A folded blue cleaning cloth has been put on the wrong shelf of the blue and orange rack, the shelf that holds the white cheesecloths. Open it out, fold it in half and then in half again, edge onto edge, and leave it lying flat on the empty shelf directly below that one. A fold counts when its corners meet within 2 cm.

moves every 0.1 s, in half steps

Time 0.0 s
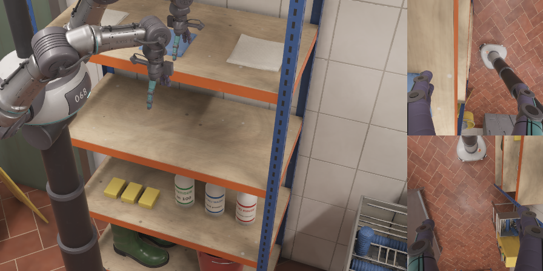C541 R474700517500600500536500593083t500450596i508549597m492549597e423655493 L486712587500600500464500407083t500550596i508451597m492451597e441648562

hold
R500504500 L500504500
R500516500e500518500 L500516500e500518500
R500532500e500536500 L498532499e498536499
R498546499e500544500 L498546499e500544500
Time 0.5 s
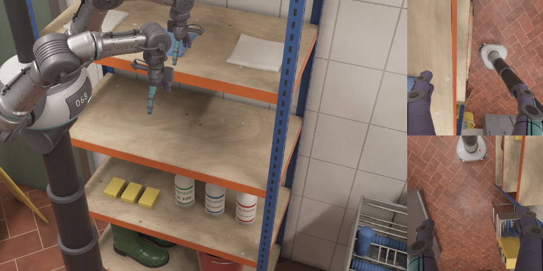C541 R474705517500600500536500593083t500450596i508549597m492549597e424659493 L486717587500600500464500407083t500550596i508451597m492451597e441652562

R498554499e501542498 L500554500e504544501
R500548500e500542500 L500548500e504542501
R500540500e500542500 L500540500e500542500
R500540500e500542500 L500540500e500542500
R498542499e500542500 L500540500e500542500
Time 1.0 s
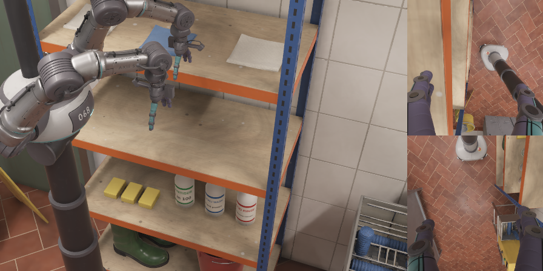C541 R474718517500600500536500593083t500450596i508549597m492549597e424670493 L487730587500600500464500407083t500550596i508451597m492451597e442664562

R497538501e500542500 L498536499e498542499
R499526502e497538501 L497526501e494538498
R500510500 Le496520501
hold
L500500500
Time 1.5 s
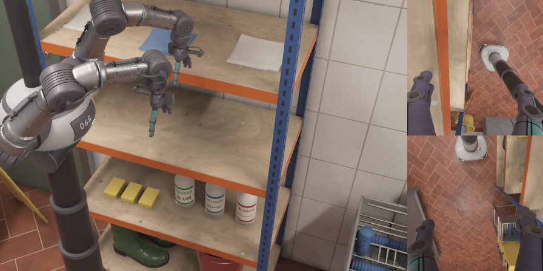C541 R474722517500600500536500593083t500450596i508549597m492549597e423677494 L486734587500600500464500407083t500550596i508451597m492451597e441671562

hold
hold
R496526501523512506500t500502500i500498500m500498500 L483490526500514500500t500498500i500502500m500502500
R493550502546526513500t500505500i500495500m500495500 L467480555500530500500t500494500i500506500m500506500
R491558501556530516500t500509500i500492500m500492500 L460476565500536500500t500491500i500509500m500509500
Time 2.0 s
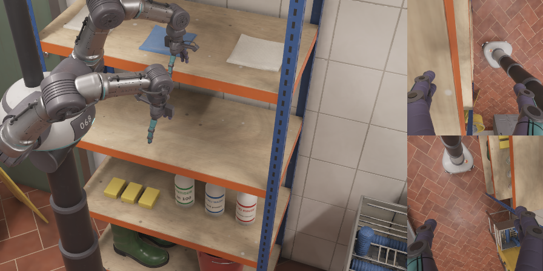C541 R473729518495597522548483586080t500454596i508545597m492545597e425679487 L482732595500600500451500413080t500546596i508455597m492455597e439668567

R491558501558530515500t500510500i500490500m500490500 L460478565500536500500t500490500i500510500m500510500e477482539
R491560501558532515500t500510500i500489500m500489500 L462478565500536500500t500490500i500510500m500510500e483490526
R491560501556532516500t500508500i500489500m500489500 L462478565500536500500t500492500i500511500m500511500e489494522
R489558501556530516500t500506500i500489500m500489500 L462482565500534500500t500494500i500511500m500511500e493496521
R489556503558528515500t500505500i500489500m500489500 L460490565502530501500t500495500i500511500m500511500e499496523
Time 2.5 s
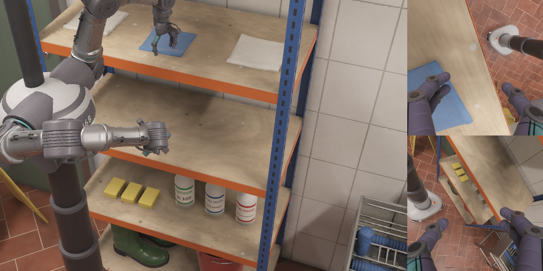C541 R470745519496571570573454551052t500466597i508530597m492530597e426692466 L472726613500600499426500433052t500534596i508470597m492470597e435665575

R489552503558528515500t500506500i500489500m500489500 L462498565502528501500t500494500i500511500m500511500e505498525
R487550502556528516500t500507500i500489500m500489500 L462502565500526500500t500493500i500505500m500505500e510500528
R486550504558528517500t500508500i500495500m500495500 L462506565500524500500t500492500i500505500m500505500e511502531
R486550504558526515500t500508499i500494499m500494499 L462506565500524500500t500492500i500503500m500503500e512504535
R484550503558526515500t500508499i500495499m500495499 L462506565500524500500t500499500e511506537
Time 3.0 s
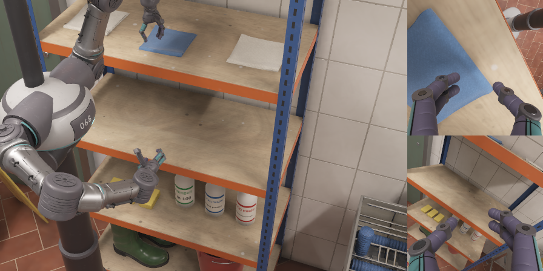C541 R467758520511525596587451503030t500477596i508518597m492518597e423719450 L461727630500600499412500452033t500524597i508479597m492479597e437666583

R484546503554526515500 L464506560502522501500t500490498i500511498m500511498e511506537
R491530501532518511500t500505500i500498500m500498500 L477504539502514501500t500498500i500501500m500501500e507504523
Rt500504500 L491502514500506500500t500494499i500503499m500503499
Ri500497500m500497500 Lt500501500i500496500m500496500
Rt500512496i500490497m500490497
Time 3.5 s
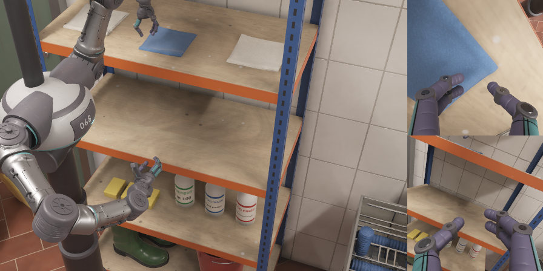C541 R466763521520506598589457484019t500483596i508514596m492514596e418735448 L457728637500600500409500459025t500519596i508483596m492483596e438666589

Rt500501500i500500501m500500501
Rt500499501i500502501m500502501
R497500501i500505501m500505501
R499498504
R499498502
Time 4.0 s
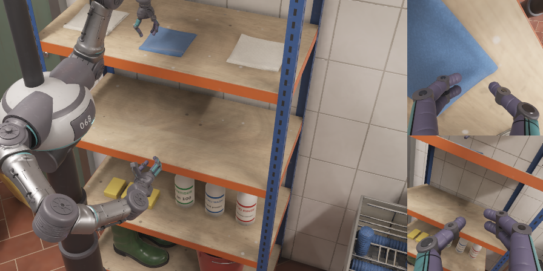C541 R466762521520507598589457484019t500484596i508515597m492515597e418734448 L458728637500600500409500459028t500520596i508481596m492481596e438666588

hold
hold
L497522495e516508495
L495546490e532514492
L496550492e535516495
L497540497e530514499
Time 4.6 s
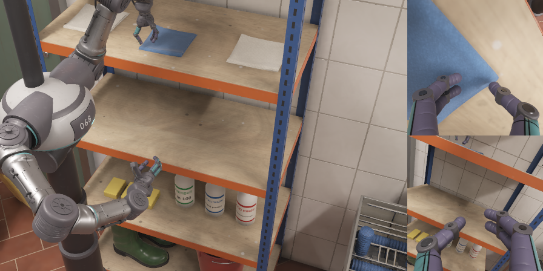C541 R466762521520507598589457484019t500484596i508515597m492515597e418734448 L457736635500600500409500459028t500520596i508481596m492481596e443669587

L496524499
L498508499
hold
Lt500501501
Lt500500501i500501501m500501501
L500504500t500496501i500504501m500504501
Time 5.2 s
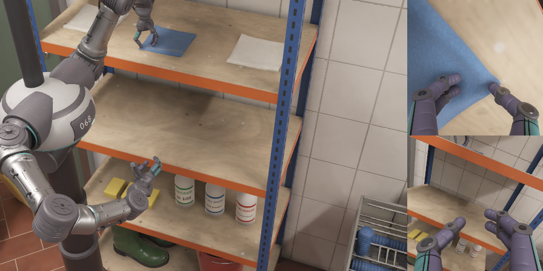C541 R466762521520507598589457484019t500484596i508515597m492515597e418734448 L457738635500600500409500459027t500519596i508480597m492480597e445670587

L500506500
Lt500495500i500505500m500505500
Lt500495500i500505500m500505500
Lt500495500i500505500m500505500
Lt500495500i500505500m500505500
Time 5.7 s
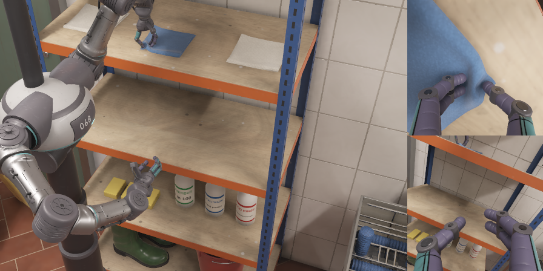C541 R466762521520507598589457484019t500484596i508515597m492515597e418734448 L457738635500600500409500459016t500513596i508486597m492486597e445670587

Lt500496500i500505500m500505500
Lt500496500i500505500m500505500
Lt500496500i500505500m500505500
Lt500496500i500505500m500504500
Lt500496500i500504500m500504500
Li500504500m500504500
Lt500496500i500504500m500504500
Li500504500m500504500
Lt500501500i500505500m500505500
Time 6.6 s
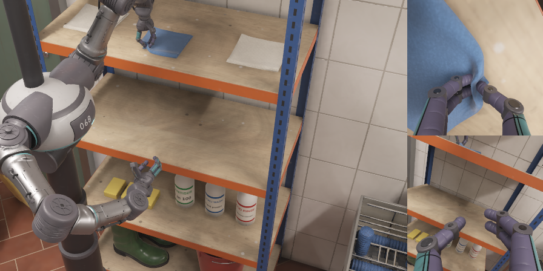C541 R466762521520507598589457484019t500484596i508515597m492515597e418734448 L457738635500600500409500459001t500506596i508493597m492494597e445670587

R502500507506502500500 L499484502
R504500514514506502500 L499450502t500501500i500506500m500506500e501498479
R503500518517510506500 L500422500500502500500i500506500m500506500e501498471
R503502518519512506500 L501412498i500506500m500506500e493494477
R505502518520512504500 L501414496500502500500t500494498i500505498m500505498e484492484
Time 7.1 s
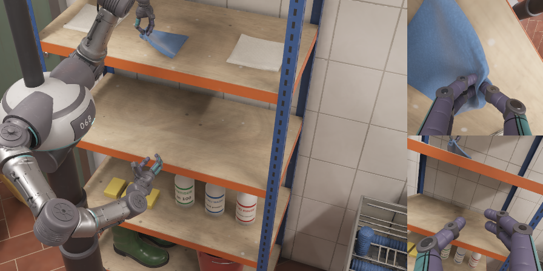C541 R467763524526496596589463474019t500484596i508515597m492515597e418741449 L457724635500600500408500460000t500509597i508498598m492498598e444669583

R505500518520512504500 L502420492t500487495i500509495m500509495e483492488
R505500518519512506500 L508436475497510501500t500482491i500512492m500512492e487494481
R505500518517510506500 L517456453493522502500
R503500516517510506500 L526474433492530504500t500484492
R504502514517510506500 L532484420492534504500i500511494
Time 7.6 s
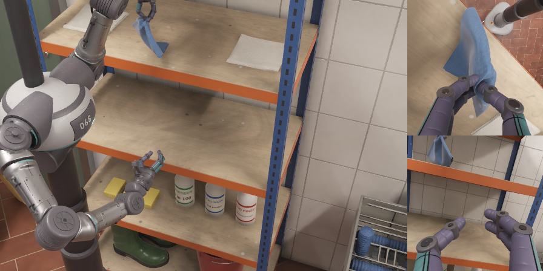C541 R468762529537481591587473459019t500484596i508515597m492515597e416751453 L460709626498600496404498474000t500507596i508500597m492499598e441667576

R503502516516510503500 L532490414491534503500
R505500516516510503500 L532492414491534503500
R503500516515508505500 L534492414491534503500
R503500516515508505500 L534492414491534503500
R503500516515508505500 L534492416497532501500
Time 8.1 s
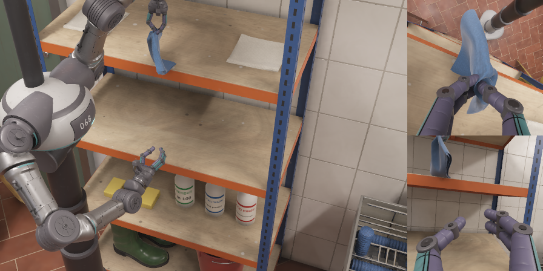C541 R469763533545470584584483449019t500484596i508515597m492515597e414759458 L470707602493599490400493506000t500507596i508500597m492498598e438669564

R502500513513508504500 L533492418503528497500
R502500513512508502500 L534492421508526496500
R502500513512508502500 L534492421508526496500e481506475
R502500513513508504500 L534492421508526494500e471494493
R503500511513508504500 L532492422508526494500e475492498
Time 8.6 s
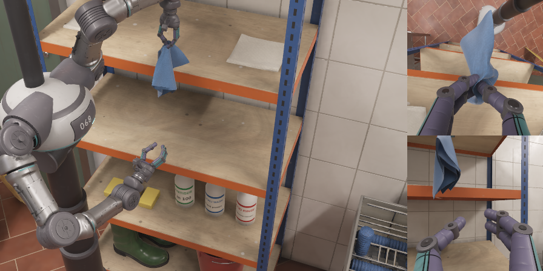C541 R470763536552462576580493441019t500484596i508515597m492515597e411766464 L479705580494600498405495531000t500507596i508500597m492498598e433671555

R502500513511508504500 L532492422508526494500e488496498
R504500512511508504500 L534492423508526494500e501502496
R503500509510506503500 L525494443504518495500e506504496
R501500504 L511498474501508498500
hold
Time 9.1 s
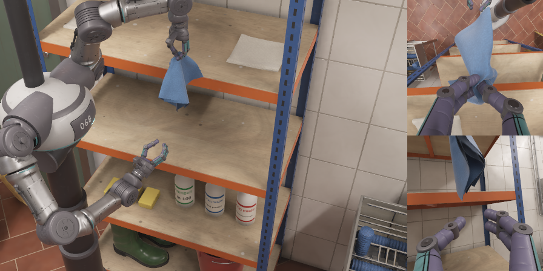C541 R471763539558457569577500436019t500484596i508515597m492515597e409770469 L486703564498600504412496547000t500507596i508500597m492498598e433671554

hold
hold
hold
hold
hold
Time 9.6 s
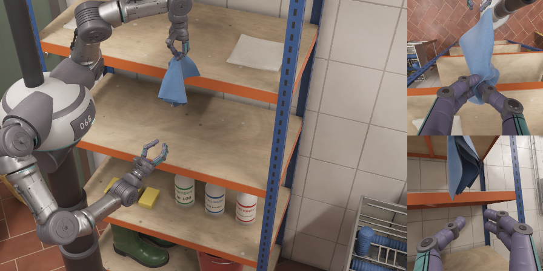C541 R471763539558457569577500436019t500484596i508515597m492515597e409770469 L486703564498600504412497547000t500507596i508500597m492498598e433671554

hold
L500498500
hold
hold
hold
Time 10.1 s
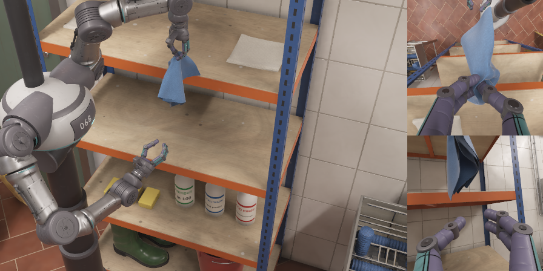C541 R471763539558457569577500436019t500484596i508515597m492515597e409770469 L486703564498600504412497547000t500507596i508500597m492498598e433671554

hold
hold
hold
hold
hold
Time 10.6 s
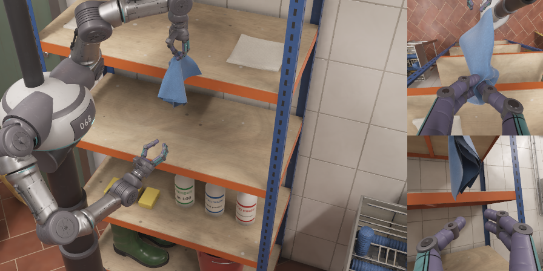C541 R471763539558457569577500436019t500484596i508515597m492515597e409770469 L486703564498600504412497547000t500507596i508500597m492498598e433671554

hold
hold
hold
hold
hold
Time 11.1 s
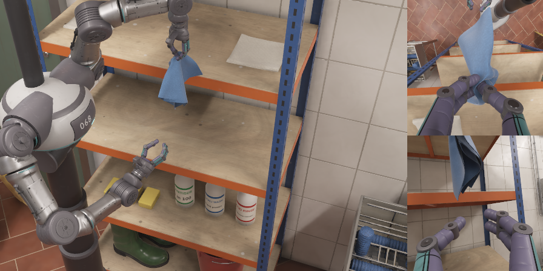C541 R471763539558457569577500436019t500484596i508515597m492515597e409770469 L486703564498600504412497547000t500507596i508500597m492498598e433671554

hold
hold
hold
hold
hold
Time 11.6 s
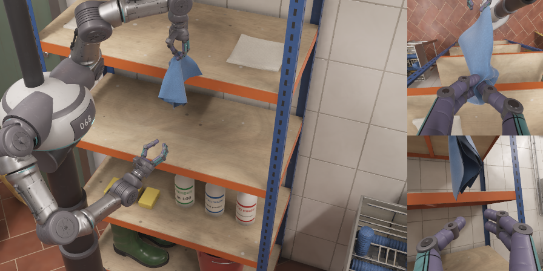C541 R471763539558457569577500436019t500484596i508515597m492515597e409770469 L486703564498600504412497547000t500507596i508500597m492498598e433671554

hold
hold
hold
hold
hold
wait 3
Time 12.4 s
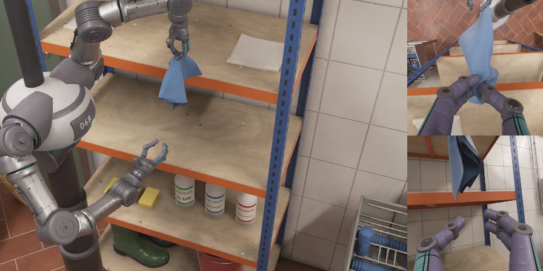C541 R471763539558457569577500436019t500484596i508515597m492515597e409770469 L486703564498600504412497547000t500507596i508500597m492498598e433671554

R510490535508492494500t500502500i500499500m500499500
R520480568516484489500t500503499i500498500m500498500
R523476583520482485500t500512495i500491497m500491497
R523478583521482488500t500501500i500498500m500498500
R524478581521482488500t500507498i500495499m500495499
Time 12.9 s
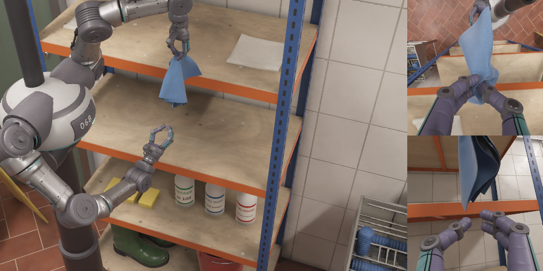C541 R476758555544442569584501446007t500491594i508510595m492510595e421768485 L486703565498600504412497547000t500507596i508500597m492498598e433671554

R520478574519484487500t500495502i500502501m500502501
R512486546511490493500i500502501m500502501
hold
Rt500498501
R499500497
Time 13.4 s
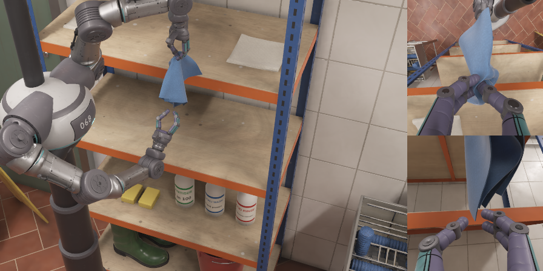C541 R479755565535434566588501453014t500487596i508512597m492512597e427764499 L486703565498600504412497547000t500507596i508500597m492498598e433671554

hold
hold
hold
R501500498
hold
